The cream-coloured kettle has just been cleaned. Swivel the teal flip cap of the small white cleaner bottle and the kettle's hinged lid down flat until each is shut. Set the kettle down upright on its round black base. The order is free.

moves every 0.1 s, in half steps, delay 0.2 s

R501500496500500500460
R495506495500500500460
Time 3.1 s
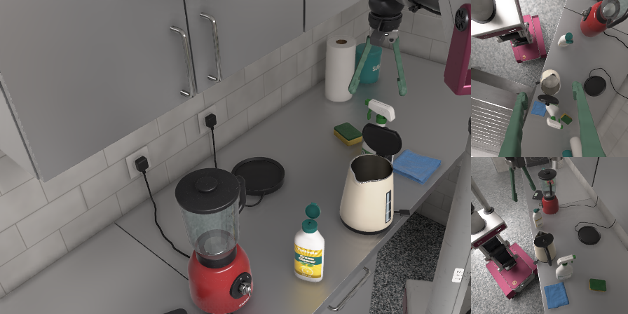C537 R572660509501600500402501520096e607598426

R489520493500502500460
R480540491500504500460
R472560488500504500460
R466574487500504500463
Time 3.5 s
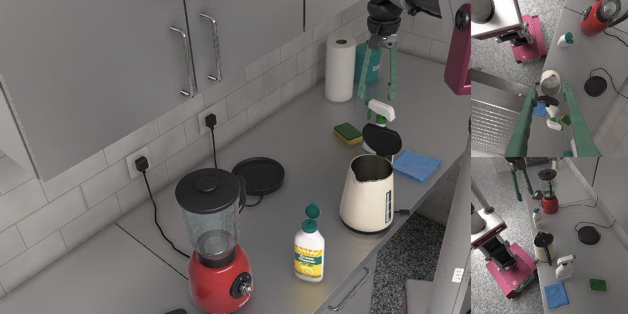C537 R570665508501600499402501521037e606598426

R460586485502506501500
R458592485502506501500
R458592485502506501500
R458592487499508502500
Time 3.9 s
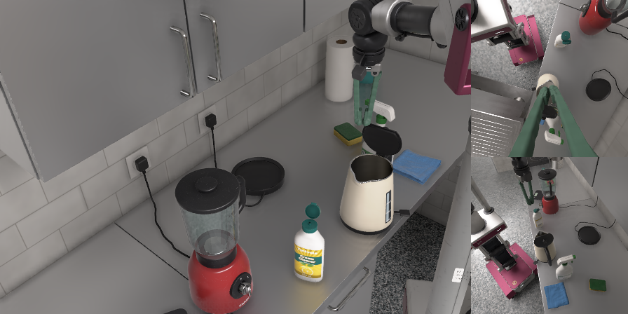C537 R563681506501600500403501525000e604598427

R458594487499508502500
R458592487502506501500
R456594486502506501500
R458592485502506501500
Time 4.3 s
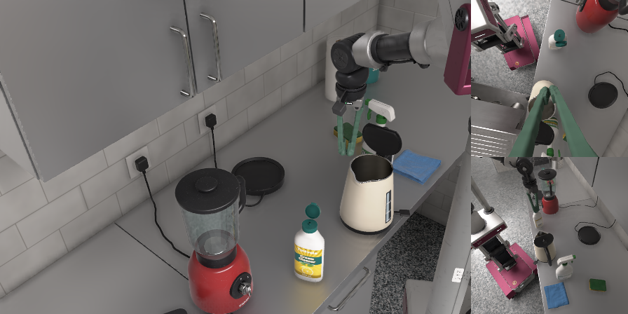C537 R554701504501600499405501530000e599601432

R460590485501506502500
R460586485501506502500
R464578486500506500500
R470560488500504500500
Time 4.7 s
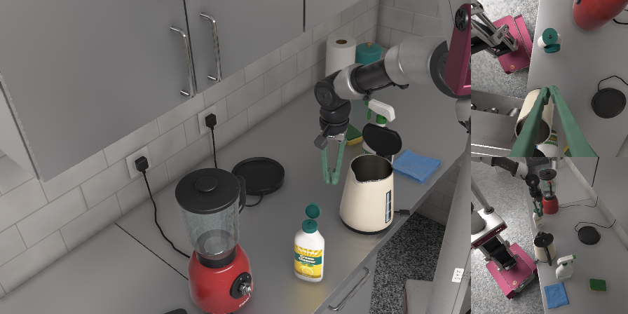C537 R545722501500600500406500534000e592607439

R478544490502504501500
R489522493
hold
hold
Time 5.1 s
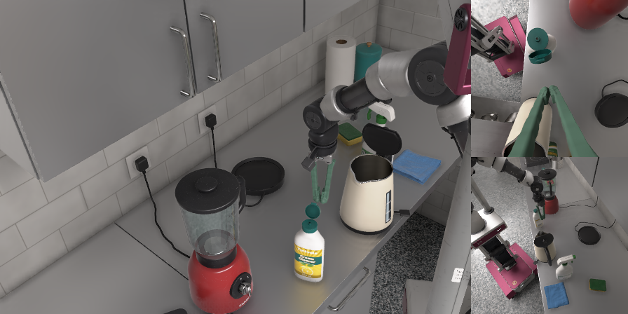C537 R540734500501600500407500537000e585612444

R499498498
hold
hold
R498498493
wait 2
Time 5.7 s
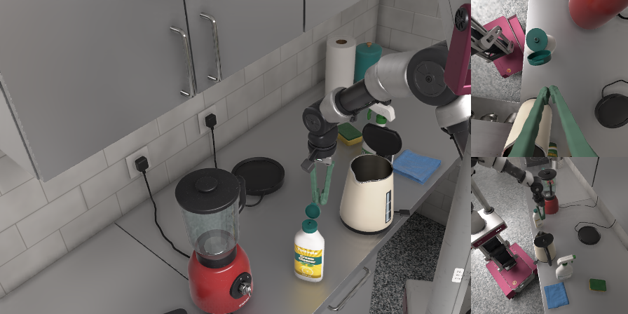C537 R539735500500600500407500537000e584612444

hold
R495500486
R489502472
R485496463
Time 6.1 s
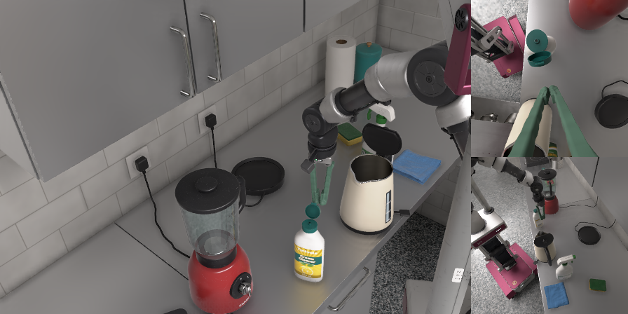C537 R539734499500600500407500537000e584612444

R487488463
R489480472
R493472480
R492470481
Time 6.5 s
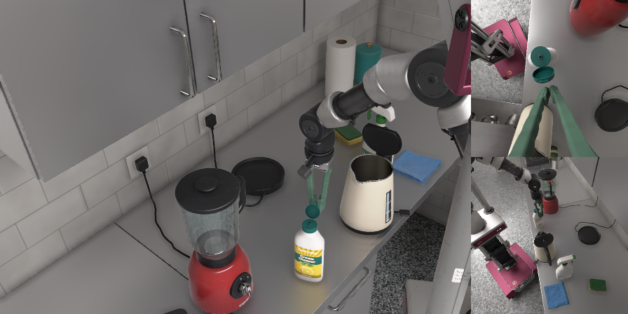C537 R536733492500600501407500537000e583611440

R493470480
R493472480
R493474478
R491476473
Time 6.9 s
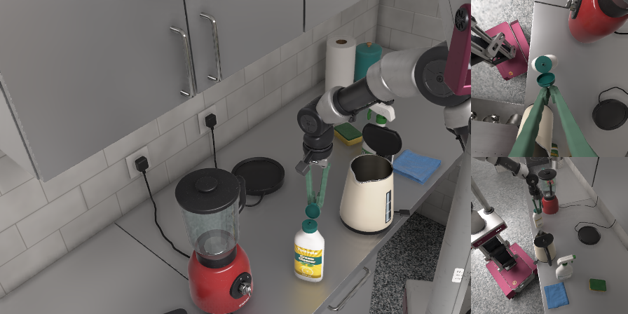C537 R535727489500600501407500537000e584608436

R487480470
R486490467
R488496468
R488504468
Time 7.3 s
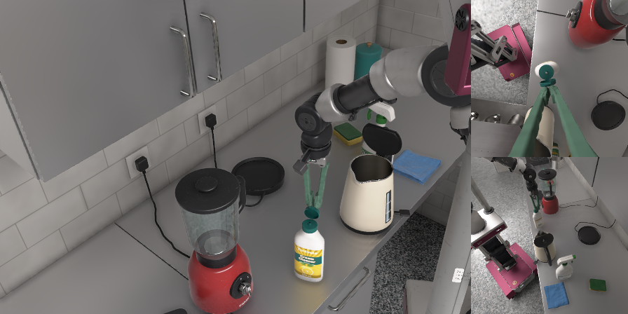C537 R533722484500600501407500537000e585605432

R488510468
R490518475
R492524483
R496524491
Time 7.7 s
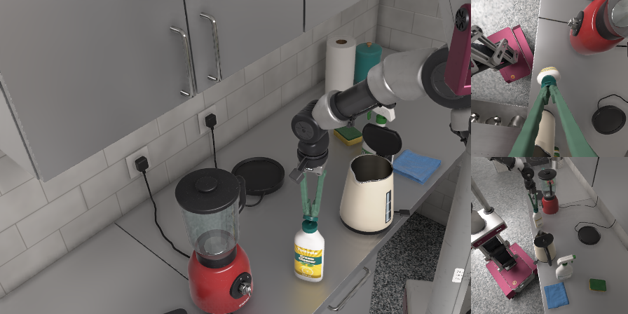C537 R531724477500600501407500537000e584604429

R499522496
R499520498
R501526498
R501528498498500499500
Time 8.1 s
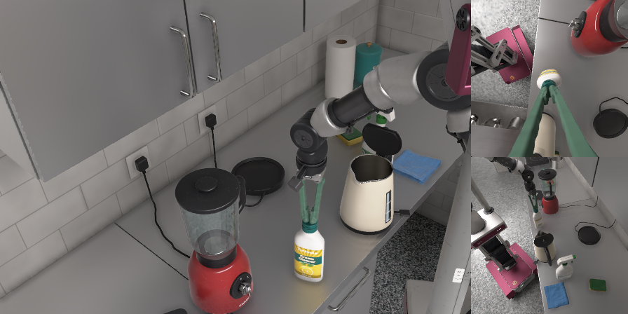C537 R530727476500600501407499537000e582606430

hold
hold
R501530498
R501534498
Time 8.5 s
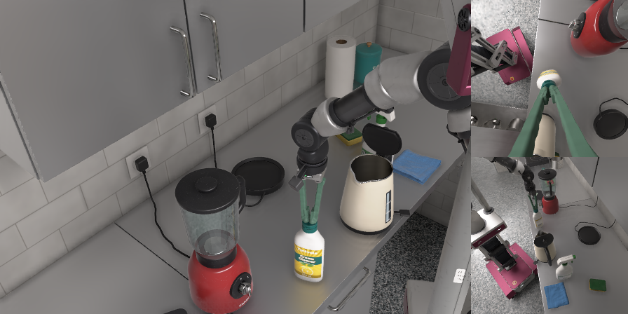C537 R530728476499600500407499537000e583606431

R501538498
R501542498
hold
hold
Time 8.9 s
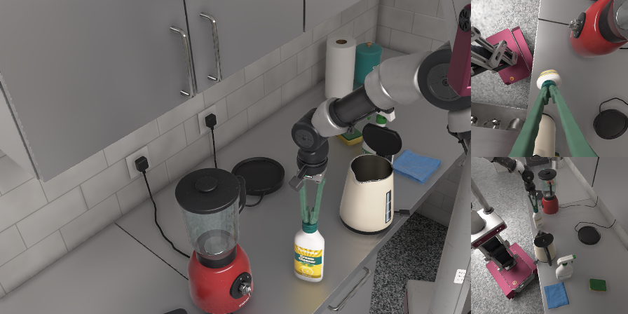C537 R530728476499600500407499537000e583606431

R501546498
R501548498
hold
R500546500
hold
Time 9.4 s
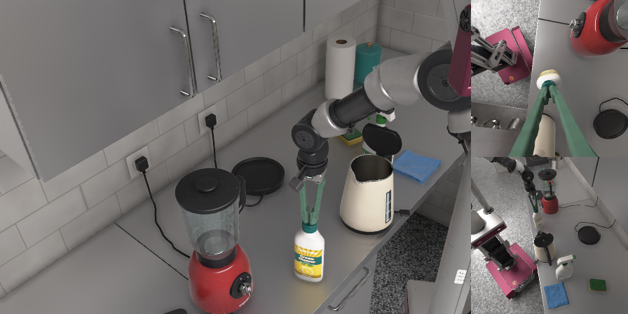C537 R530728476499600500407499537000e582606431

hold
R500532500
R502514501
R507484506
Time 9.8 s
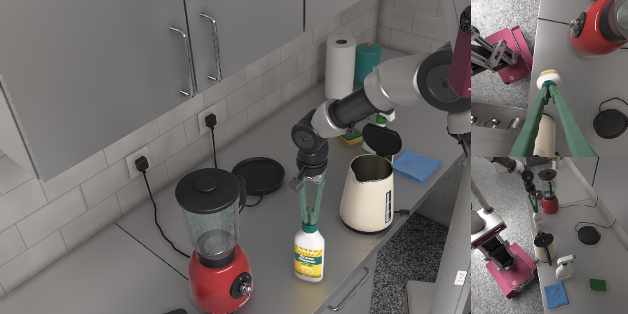C537 R530728476499600500407499537000e582606431

R515450514500502500500
R530426529499504502500
R545426547498506501500
R554438564496506501500
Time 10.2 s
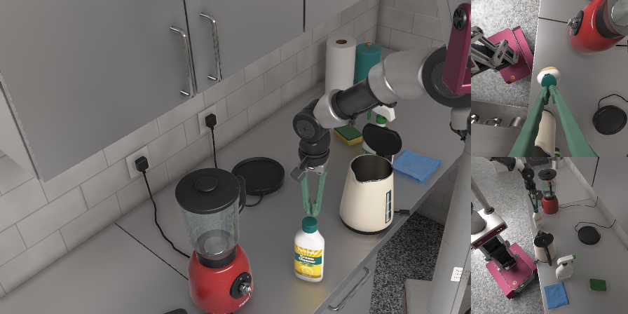C537 R532721479499600500407500538000e585604429

R556446571496506501500
R559452567495506503500
R561456566498508501500
R564462573498508501500
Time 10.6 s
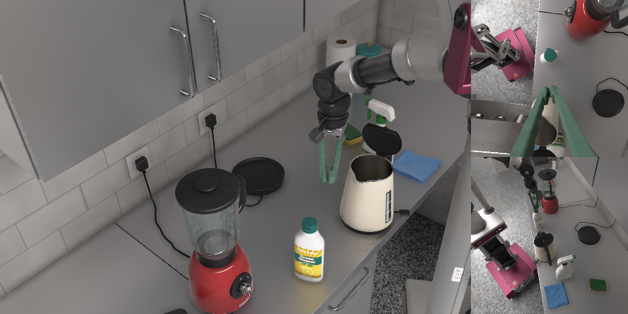C537 R544708494498600497409499542000e594602430

R563468575496506501500
R565470575496506501500
R566474573498506501500
R566478573498508501500
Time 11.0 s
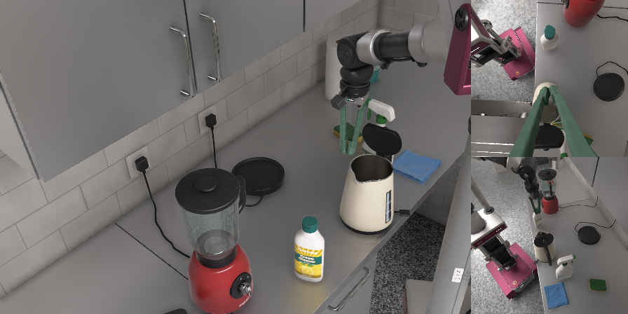C537 R560699512496600493412499548000e600604438

R567480576498508501500
R567486576498506501500
R567492576498506501500
R567500574498506501500
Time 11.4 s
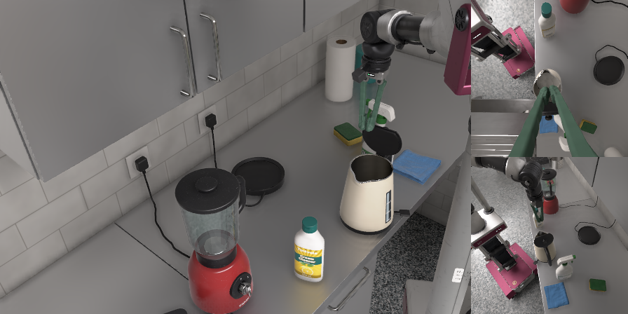C537 R573695527494599491414499552000e603608446

R566508571498506501500
R567524567498508501500
R561542559498508501500
R543562540497506503500
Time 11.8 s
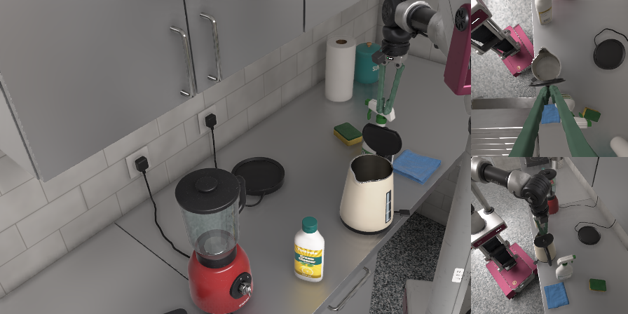C537 R588696544492599488417500556000e608619461

R525572517498506501500
R508558500500504500500
R500538492500502500500
R500518492
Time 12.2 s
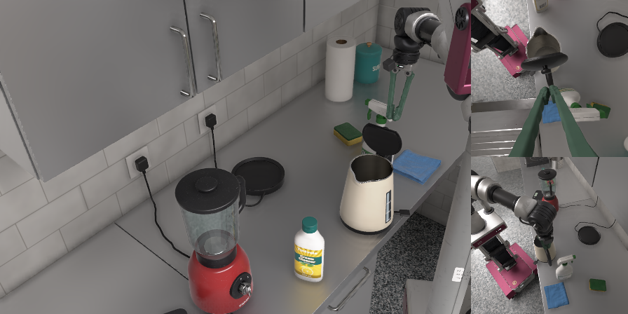C537 R597710553490598485420501560000e612630472

hold
hold
R498498493
R496500493
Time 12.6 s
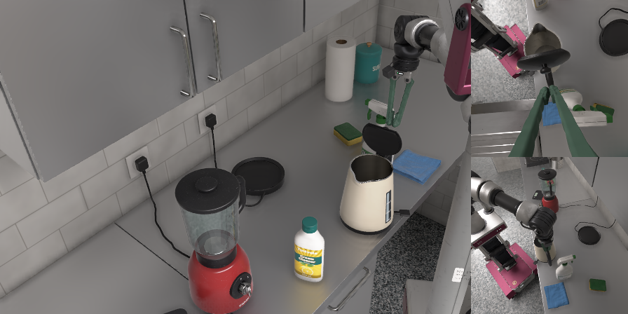C537 R597713552490598485420500560000e612631472

R490504485
R482506473
R472500464502502501500
R469496461
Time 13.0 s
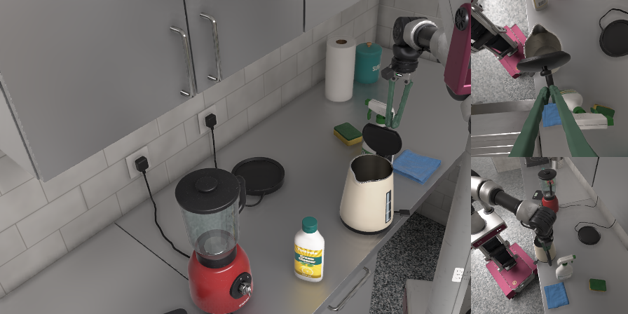C537 R596714551490598485420501560000e612631472

R469494459
R470496457
R463500451
R459506444
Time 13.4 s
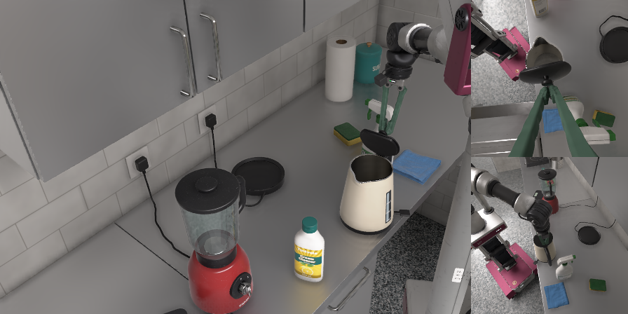C537 R589714543489599486421500561000e610624466

R461516444
R463526451
R469532459
R476530465
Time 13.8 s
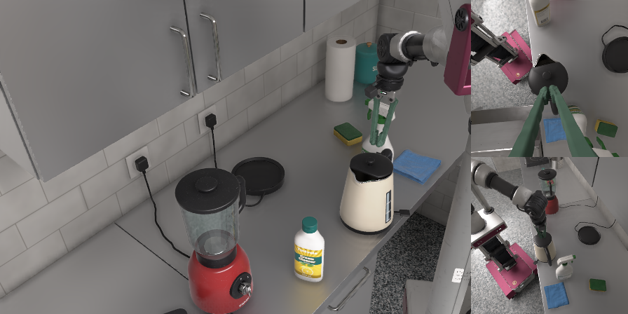C537 R581716532489599487421500561000e607617459

R484526475
R491524485
R496522493
R497524495
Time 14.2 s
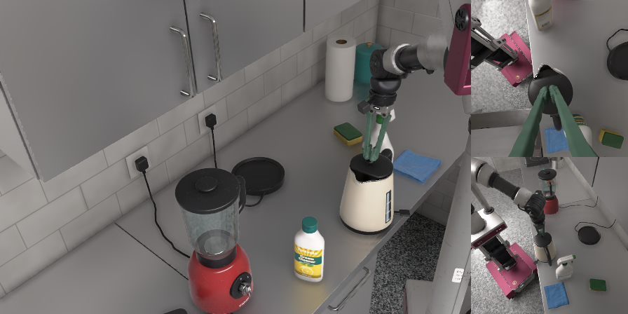C537 R577723527489599487421500561000e604616457

R497526495
hold
hold
R497514495
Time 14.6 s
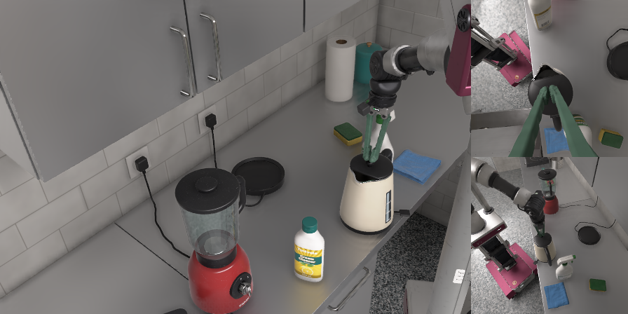C537 R577723527489599487421499561000e604616457

R499500498498500501540
R508486508495500503540
R522476526492498506540
R541482548489498510538
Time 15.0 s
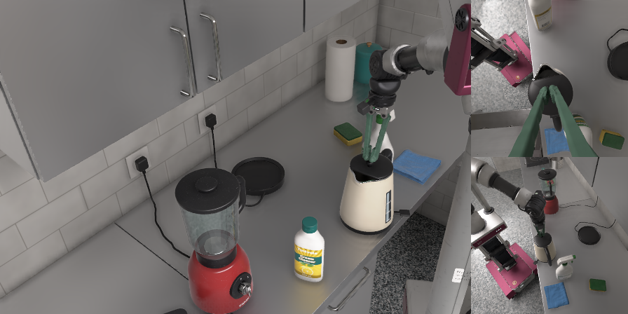C537 R577723527489598486421500561006e604616457

R554500564487500511500
R556514569484500512500
R550524561484500512500
R537542539487500511500
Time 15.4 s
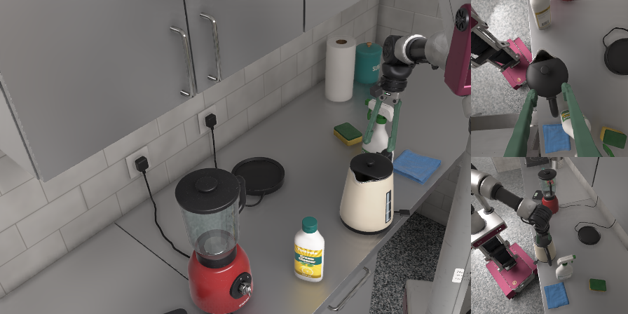C537 R586721539483596477420500560054e610624467

R521558516492500506500
R503566497497500503500
R491568485
R488566482
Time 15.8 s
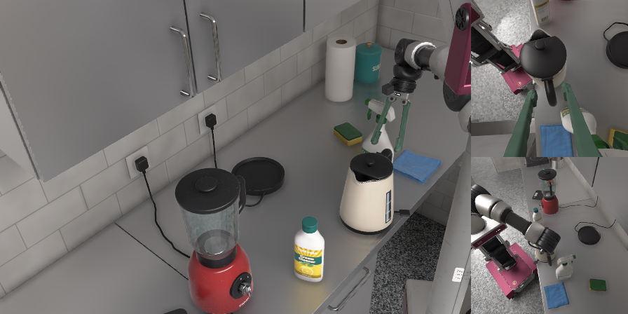C537 R593731547477592469420500560054e616643480

R488562482
R490546485
R493530486
R496514491
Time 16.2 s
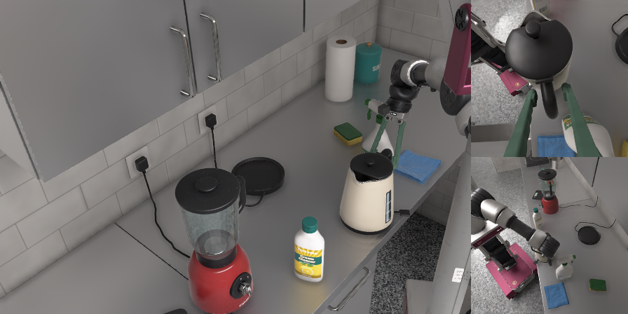C537 R590745544476592468420500560054e615647482

hold
hold
hold
hold
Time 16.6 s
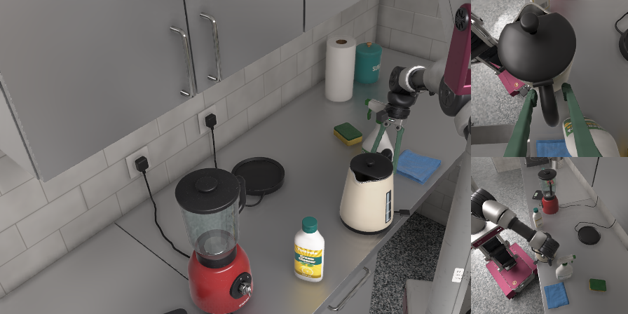C537 R590748544476592469420500560054e615647482

hold
hold
R501498496
hold
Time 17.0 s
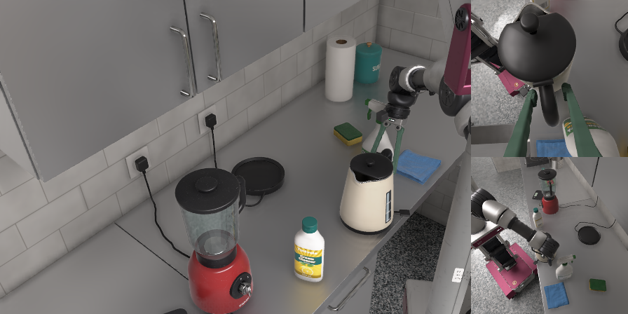C537 R590748544476592469420500560054e615647482

hold
hold
R500498494500500500460
R500498494500500500460
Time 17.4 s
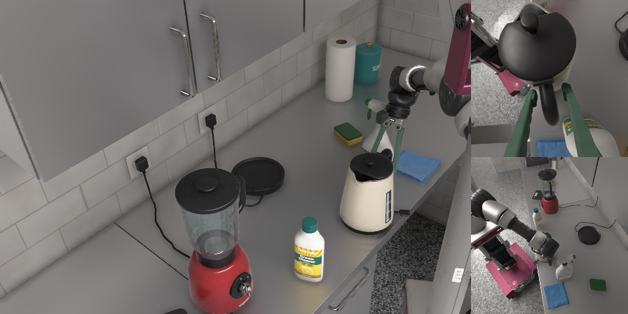C537 R590748544476592469420500560054e615647482

R499498496500500500460
R499498496500500500463
hold
hold
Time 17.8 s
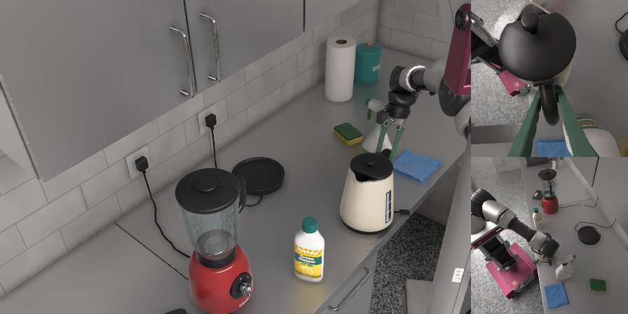C537 R590748544476592469420500560008e615647483

R498490493
R498478493
R497460495499500502500
R500444494497500503500
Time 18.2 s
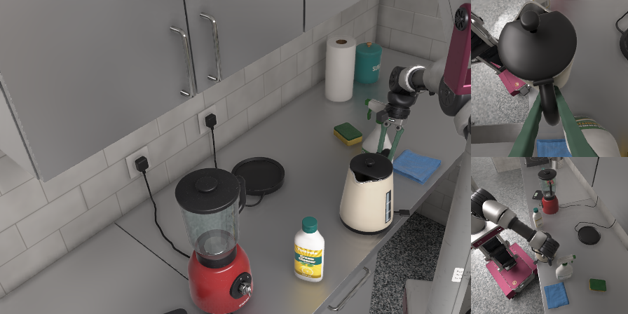C537 R590747544477592469420500560002e615646482

R500440494495500505500
R500450494
R500468494
R500482494
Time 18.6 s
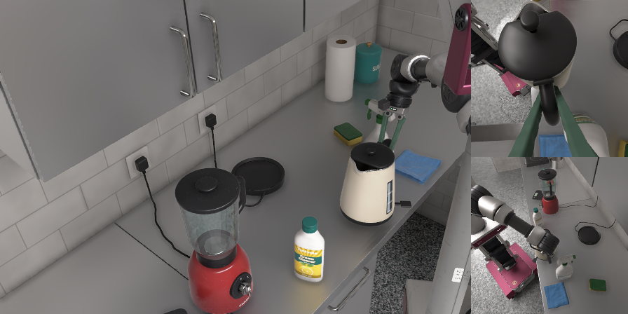C537 R590738544476591467420500560002e615644481

hold
hold
R499496496497500503500
hold
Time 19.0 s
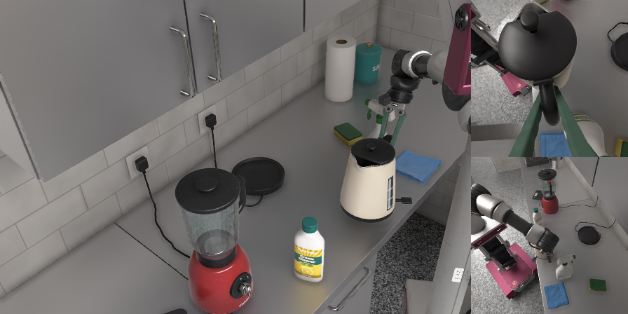C537 R590735544476592468420500560002e615642480

hold
R489492495498506501500
R478492498498512501500
R462492504498520501500
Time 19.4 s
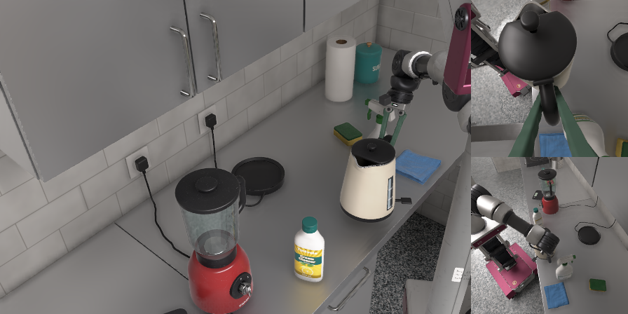C537 R590736544475591467420500561002e616643480

R452494510498528501500
R441494513498532501500
R436492514499534502500
R434490516499536502500
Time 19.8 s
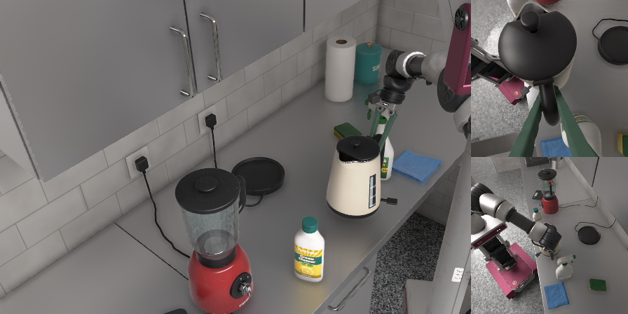C537 R581736547470591472433501574002e613643480

R434490516498538501500
R436492514498536501500
R434492516499536502500
R434490514499536502500
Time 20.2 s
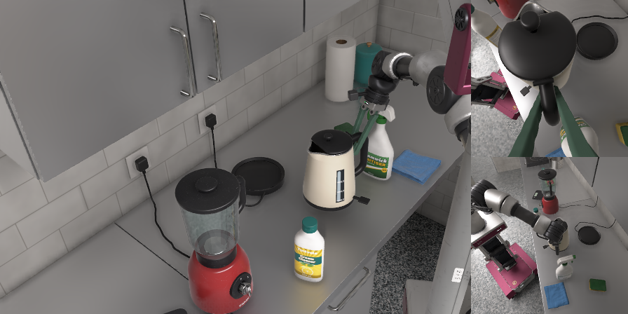C537 R567735551465592481456501590002e607643479

R436490514498536501500
R436490514499536502500
R436492516499536504500
R434492514499538504500
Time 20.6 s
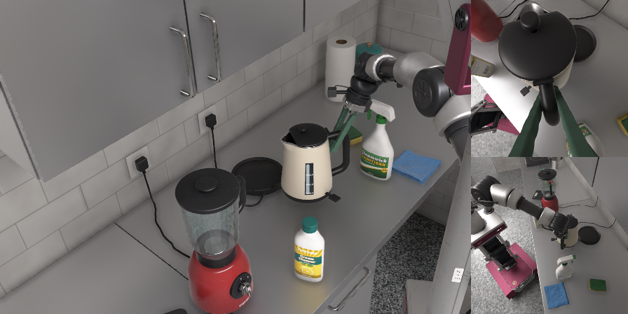C537 R553735556462592492482502598002e599642478

R438494515499536502500
R436494514501536502500
R438496515501536504500
R438496515501536504500
